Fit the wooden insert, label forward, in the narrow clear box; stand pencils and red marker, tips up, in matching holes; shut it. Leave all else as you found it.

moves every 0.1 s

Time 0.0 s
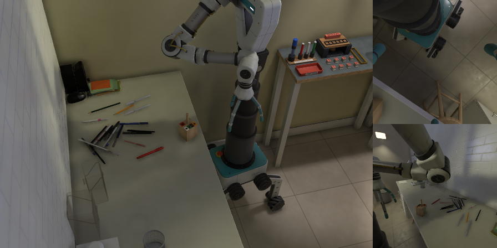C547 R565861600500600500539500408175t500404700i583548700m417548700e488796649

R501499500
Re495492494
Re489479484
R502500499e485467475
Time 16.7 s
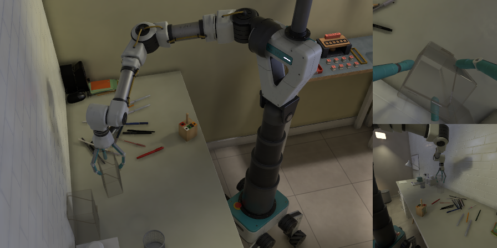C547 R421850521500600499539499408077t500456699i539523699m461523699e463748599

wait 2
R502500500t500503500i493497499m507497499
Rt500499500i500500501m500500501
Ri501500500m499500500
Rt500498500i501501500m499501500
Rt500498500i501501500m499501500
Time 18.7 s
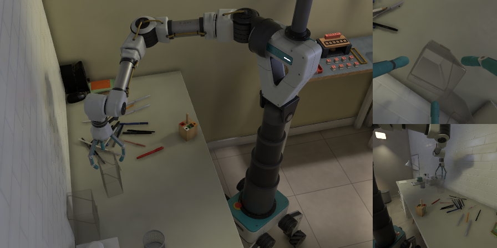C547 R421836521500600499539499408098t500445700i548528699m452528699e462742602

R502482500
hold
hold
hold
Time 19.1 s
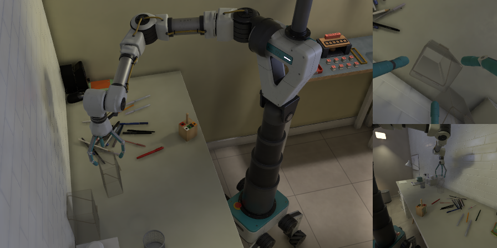C547 R421832521500600499539499408098t500445700i548528699m452528699e462740602

R501498500
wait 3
R504499501501497502500t500505500i495497500m505497500
R507499502502492504500t500511500i490494500m510494500
R511499504503485507500t500512500i490494500m510494500
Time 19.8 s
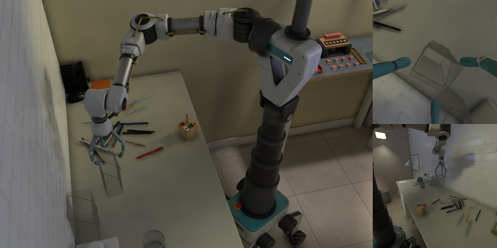C547 R421832521499600500541500409092t500448700i545526699m455526699e462740603

R515499505504479509500t500512500i490494500m510494500
R518500506504475511500t500512500i490494500m510494500
R520501507505472513500t500512500i490494500m510494500
R522501508505471514500t500513500i490494500m510494500
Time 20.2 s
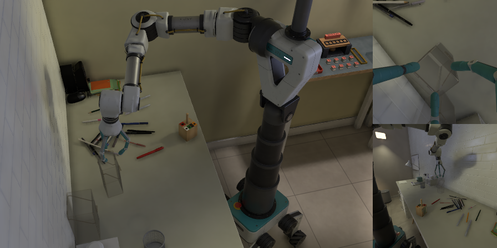C547 R426832523485599503564512424056t500467700i530518699m470517700e463739607

R524501509505470514500t500513500i490494500m511494500
R525501509505471513500t500512500i490494500m511494500e503499521
R525501510505471513500t500506500i491495500m504498500
R525501510506471513500t500503500i496498500m504497500
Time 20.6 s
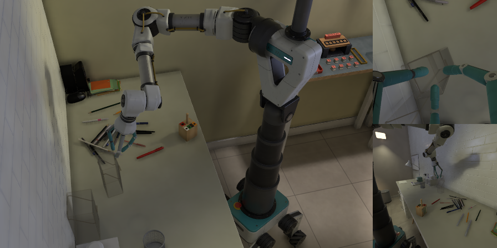C547 R432833526469595501583528452027t500482700i518510699m482510700e464739614

R526501510506470514500t500503499m503499499
R527501511506470514500t500507498i495497498m508495498
R528501511505471513500t500501500i499499500m501500500
R529501511505471513500t500497501m500500501
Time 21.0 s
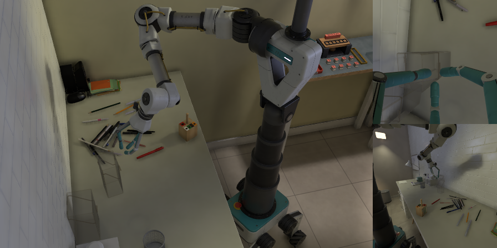C547 R440833530454589494588545486016t500487699i514508698m487507698e465741621

R528501511505471513500t500496501m498501501
R528501511505472513500e508503526
R526501511504474512500
R521500509503479510500
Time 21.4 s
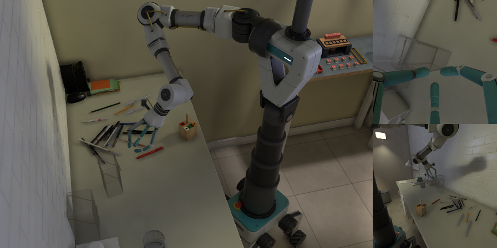C547 R449834533445582482580558518022t500483700i515509699m485508699e468743628

R516500506503485507500
R510500503502491504500
hold
hold
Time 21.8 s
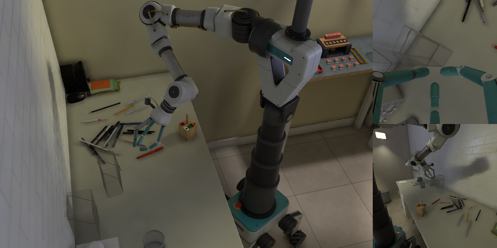C547 R452834534443579476572562531022t500483700i515509699m485508699e469744632

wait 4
R501499499
hold
hold
hold
R499504499498500504500e503508504
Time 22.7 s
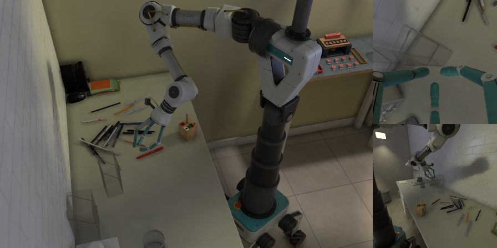C547 R452834534443579476572562531022t500483700i515509699m485508699e469744632

R497512498496500509500e504519502
R493524496493501517500e504534495
R490535494490501524500e506548487
R488543493487500530500e510559481
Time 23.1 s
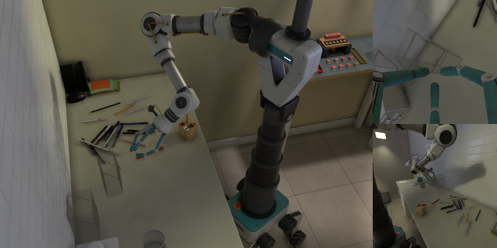C547 R448842532428563471558578524022t500483700i515509699m485508699e470754629

R487546492486500532500
R487545492486499532500
R485541490487499530500
R483531489489499524500
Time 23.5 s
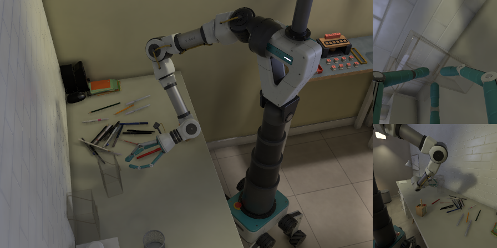C547 R441855529411527464525596511022t500483700i515509699m485508699e475775618

R481521489492499517500
R480510490495500510500
R483504492498500505500
R488500494
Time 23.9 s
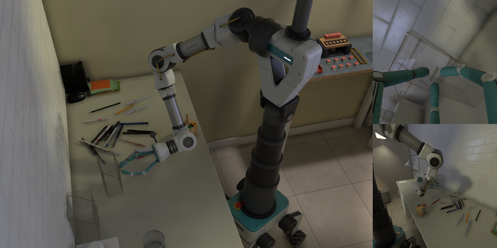C547 R434859525409514462513599505022t500483700i515509699m485508699e478783610

R493499496
hold
hold
R500499500
hold
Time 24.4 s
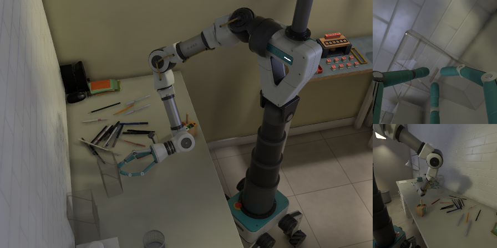C547 R432859525409514462513599505022t500483700i515509699m485508699e477783610

hold
hold
Rt500505500i496498500m504498500
hold
Rt500505500i496498500m504498500
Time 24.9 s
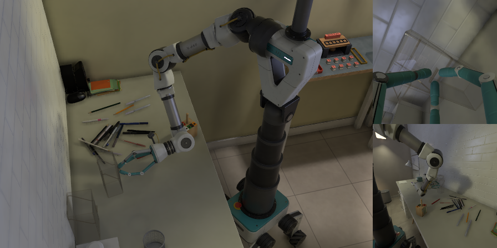C547 R432859525409514462513599505013t500487699i512507699m489507699e477783610

Rt500505500i496498500m504498500
Rt500505500i496498500m504498500
Rt500505500i496498500m504498500
Rt500499500i500499500m504497500
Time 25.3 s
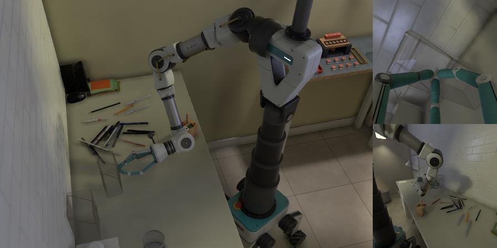C547 R432859525409514462513599505007t500491700i509506700m492506700e477783610

Ri501500500m505496500
Rm505496499
Rt500504499i497498499m503497498
Rt500509497i491495497m507495496
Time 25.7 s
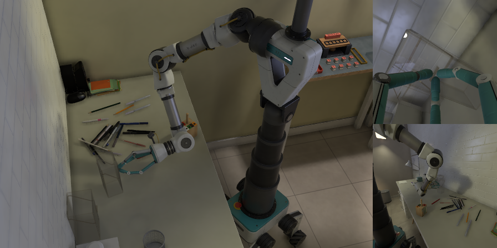C547 R432859525409514462513599505004t500490700i508505699m495504700e477783610

Rt500509497i490494496m508494496
R502497500i493495497
R502496500501500499500
R502493500502500496500e494489505
R503490501503500493500
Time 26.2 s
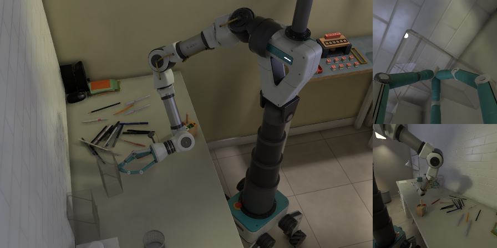C547 R432858525409516462515599506002t500491699i506504699m496504699e477782610

R504488501504500491500
R505485501505500489500
R504482501506500486500
R504479501507500484500
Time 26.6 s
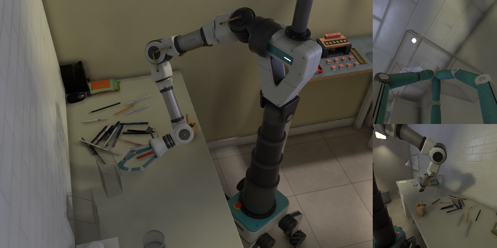C547 R433855525412530464528595511002t500491699i506504699m496504699e474775615

R503476501508500482500m506493497
R502474500508500480500
R500472499509500479500
R499472498509500478500e492460517
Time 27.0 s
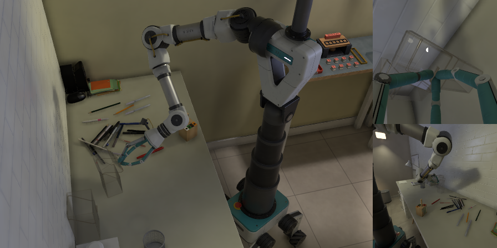C547 R434849526421553468549585520002t500491699i506504699m496504699e471763623

R498472497509500478500e492459513
R496473496509500478500
R494473496509500478500
R492474496510500478500
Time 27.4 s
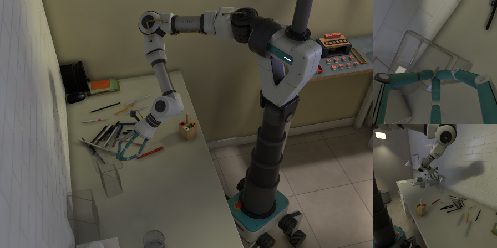C547 R433841525438574474569567528002t500491699i506504699m496504699e468750626

R490475495510500478500
R489477494509500478500
R488478494509500478500
R487479493509500478500
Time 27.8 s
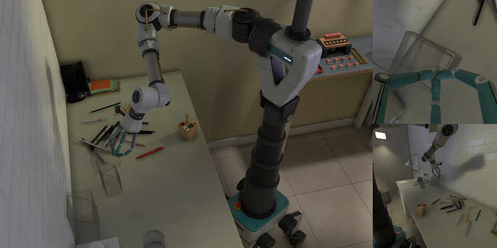C547 R430834524460590483583544534002t500491699i506504699m496504699e466739623

R486480493510500478500
R485482492510500479500
R487485492508500481500
R491488494506500486500
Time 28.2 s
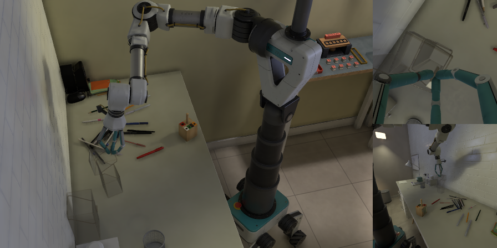C547 R426829522484598493591518538002t500491699i506504699m496504699e463733612

R495492496504500491500
hold
hold
hold
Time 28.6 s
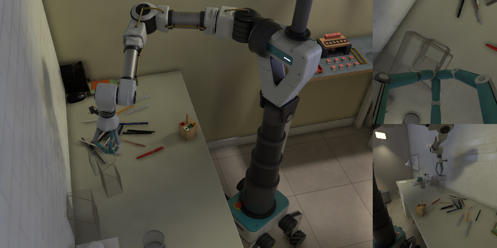C547 R425828522492600497592509538002t500491699i506504699m496504699e462732608

Ri493495497m505492496
hold
Rt500506498i495497498m504494498
Rt500502500i499499500m502498500
Rt500499500i501501500m500501500
Ri502501500m499501500
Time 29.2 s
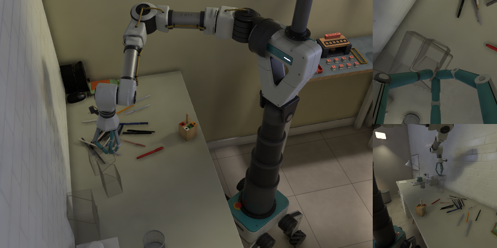C547 R425828522492600497592509538004t500489700i507505699m496505699e462732608

Rt500499500i502501500m498501500
Rt500498500i502501500m498501500
Rt500497500i502501500m497501500
hold
Rt500499500i502500500m496501500
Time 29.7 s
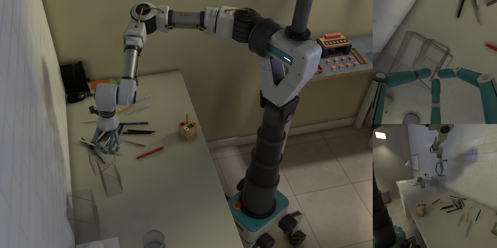C547 R425828522492600497592509538011t500486700i510506699m492506699e462732608

Ri502500500m496501500
R501498500m497500500
R499496499
R496494497
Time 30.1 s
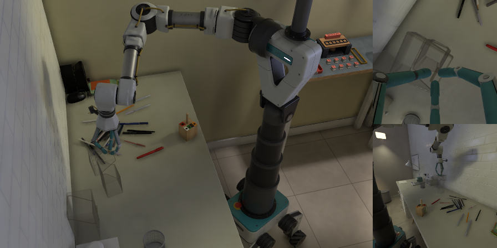C547 R424827522492600497592509538014t500486700i511506699m489507699e462732608

R489490494
R483488491
R477487489e499496482
R474489488500500500500e499495477
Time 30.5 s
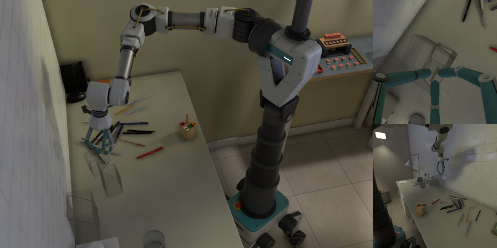C547 R418824519492600497592509538014t500486700i511506699m489507699e462731604

R474491488i500500501
R477493489
R486490493
R497486499
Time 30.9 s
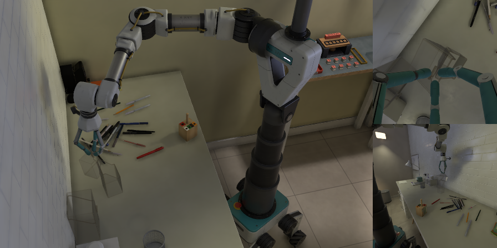C547 R410821515492600497592508538014t500486700i511506700m489507699e462730596

R512480505
R522476509
R524478509
R519483507
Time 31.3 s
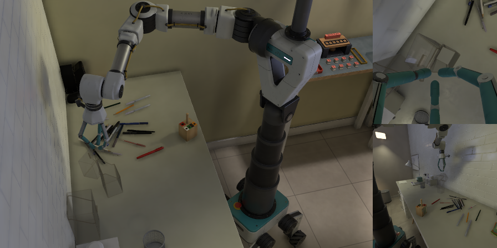C547 R416814518492600496592509538014t500486700i511506700m489507699e462727602

R512490504
hold
hold
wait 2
R504502507499500504500t500495500i505503500m495503501
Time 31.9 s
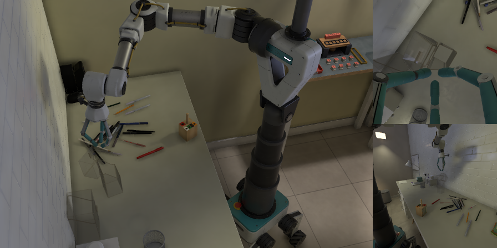C547 R418813519492600497592509538014t500486700i511506700m489507699e462726604

R507506515497500509500t500494500i506504500m494503501
R512511530494499516500m495503500
R519514542492497522500
R526516550490494526500
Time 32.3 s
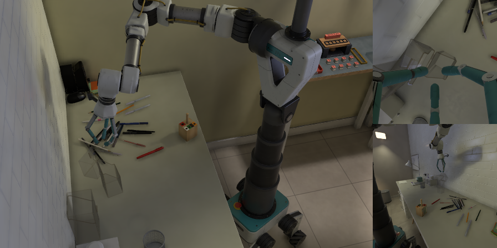C547 R419816527476597492589526538026t500480700i517510700m483510700e465728620

R531514553489491528500
R536511552489486528500
R538507549490483528500
R540504545492479526500
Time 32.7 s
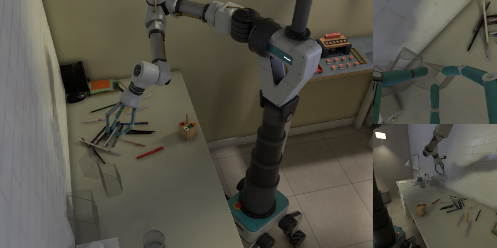C547 R428820544448582475569557544027t500480700i517510700m483510699e478737649

R541502541493477524500
R543501537496474522500
R544500534498472520500
R545501531500469518500
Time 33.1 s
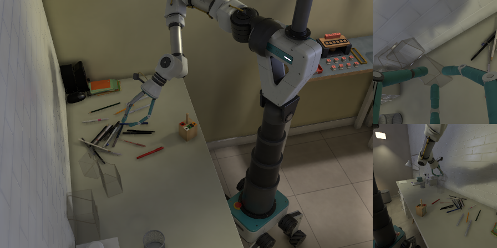C547 R441820557438564455536575556027t500480700i517510700m483510699e498736670

R546502529502468515500
R546505528505466513500e567493540
R545507526507466511500
R544508524509466509500
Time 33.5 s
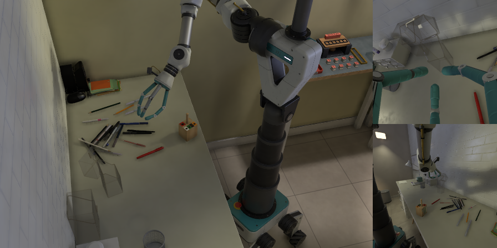C547 R458821565449557435500575566027t500480700i517510700m483510699e519732684

R542510523511467507500
R540511522513467506500
R538511522515467505500
R536511522516467505500
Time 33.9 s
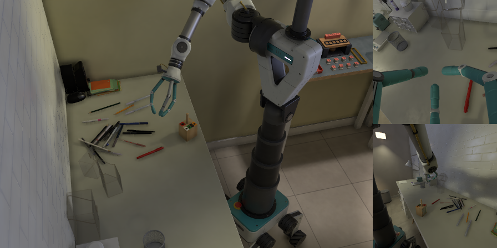C547 R472825572468562428471566570027t500480700i517510700m483510699e538736690

R534511522518468504500
R532512522519469503500
R530512522520471502500
R528513523521472502500
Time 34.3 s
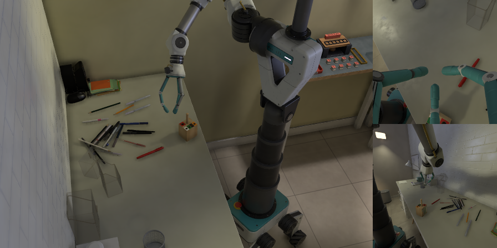C547 R486830580491576435442549565027t500480700i517510700m483510699e537730690

R526513524522472503500
R525512525523472503500
R523512525524473503500e474490492
R520510525524475504500e475496491
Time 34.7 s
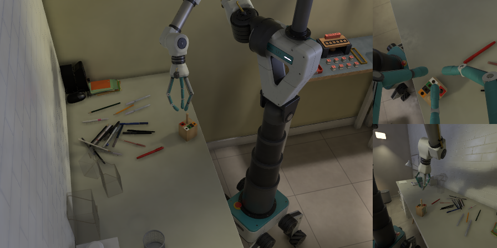C547 R497836592508591460419529551027t500480700i517510700m483510699e529724687

R516509524523478504500
R511507519519483503500
R508505513514488502500
R505502507508493501500
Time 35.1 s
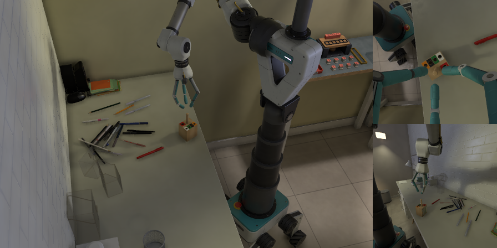C547 R502840601510598485408515536027t500480700i517510700m483510699e521724684

hold
hold
hold
hold
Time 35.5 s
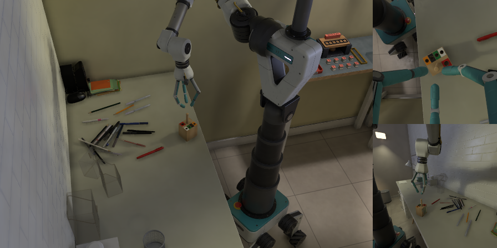C547 R502840602510599488407514534027t500480700i517510700m483510699e520724684

hold
hold
R501500498
hold
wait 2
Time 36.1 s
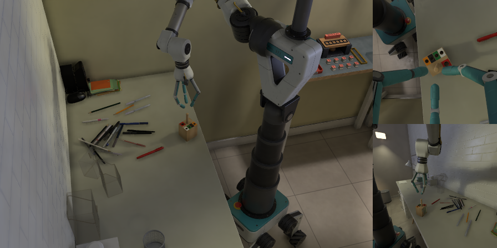C547 R502840602510599488407514534027t500480700i517510700m483510699e519724683

R502503499
R501508499
R501518499500499501500
R501526499
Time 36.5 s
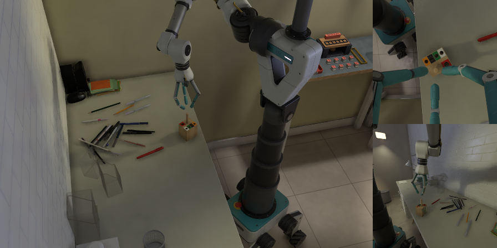C547 R502843602510599488407514534027t500480700i517510700m483510699e517725683

R501529499
R501528499
R501523499
R502518499
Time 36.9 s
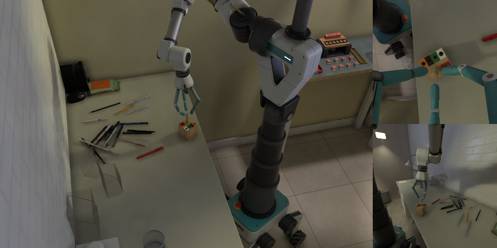C547 R502853602510599488407513533027t500480700i517510700m483510699e511727679

R501512500
R501508499
hold
hold
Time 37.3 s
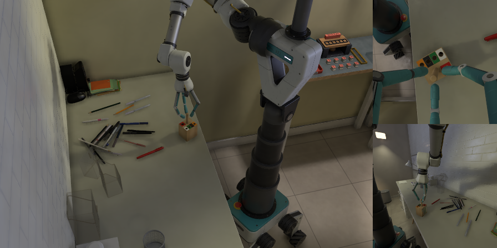C547 R502857602510599488407513533027t500480700i517510700m483510699e508729678

hold
hold
Rt500506500i495497500m504497500
hold
Rt500506500i495497500m504498500
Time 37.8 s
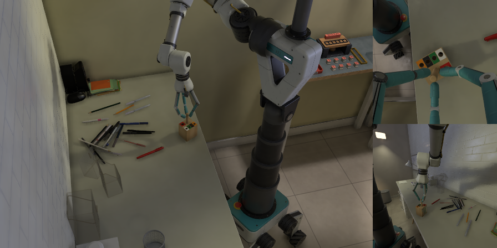C547 R502857602510599488407513533017t500486700i513508700m486508699e508729678

Rt500506500i495497500m504498500
Rt500506500i495497500m504498500
Rt500506500i495497500m504498500
Rt500500499i495497500m500499500
